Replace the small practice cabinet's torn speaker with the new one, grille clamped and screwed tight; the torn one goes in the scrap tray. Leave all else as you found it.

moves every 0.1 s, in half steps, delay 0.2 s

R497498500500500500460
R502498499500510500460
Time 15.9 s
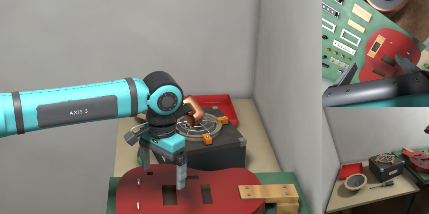C528 R499698520500600500428500569110

R510498497500524500460
R523498494500546500462
R536498492500570500500
R540500491500578500500
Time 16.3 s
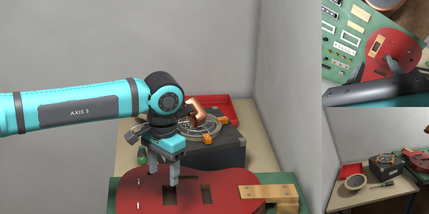C528 R500698520500600500433500574054

R537500490499572498500
R525500494499552498500
hold
R504498499
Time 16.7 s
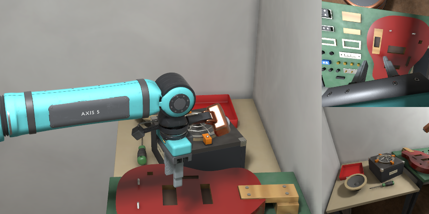C528 R506699519500600500466500594045

hold
hold
R497498500
hold
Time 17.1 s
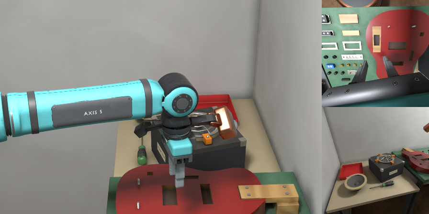C528 R507699518500600500475500597045

hold
hold
R494496499
hold
R494494499
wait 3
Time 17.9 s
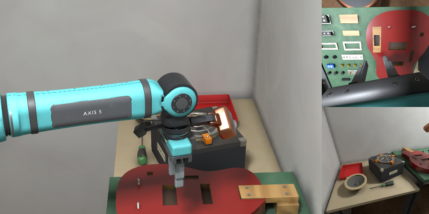C528 R507698518500600500474500597045

hold
B501502500
B505506499
B511513497
B517520495
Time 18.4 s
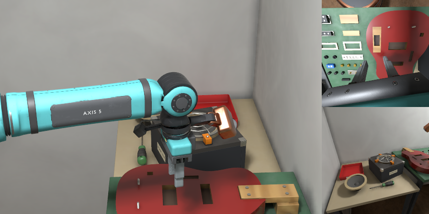C528 R507698518500600500474500597045

B522527494
R496498501 B527532493
B532537491
B536542490
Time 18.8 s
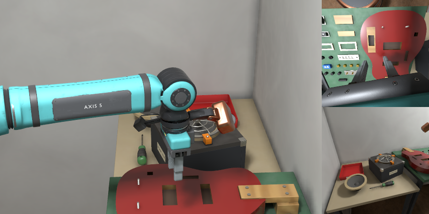C528 R506698527500600500476500597045

B539546489
B542549489
B544552488
B546554487
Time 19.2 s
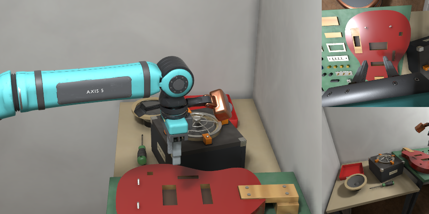C528 R506698545500600500478500598045

B547556487
B547556487
B546555487
B545553488
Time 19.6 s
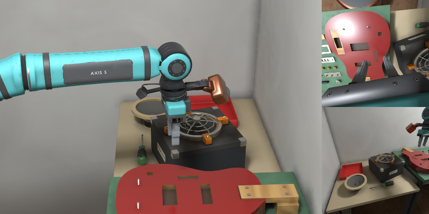C528 R506698569500600500482500598045

B544552488
B542549489
B538545489
B534541491
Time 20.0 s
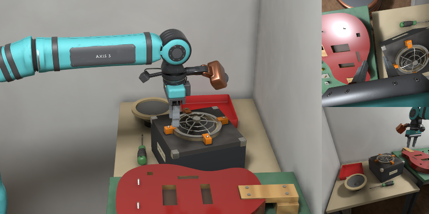C528 R507698593500600500486500599045

B530536492
B526531493
B521524494
B516518496
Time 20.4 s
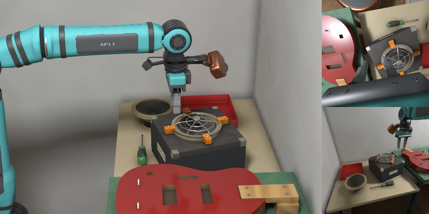C528 R508698612500600500488500599045

B510512497
hold
hold
hold
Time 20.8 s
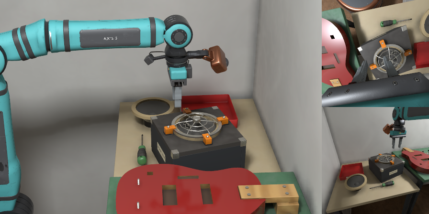C528 R509698621500600499490501599045

hold
hold
hold
hold
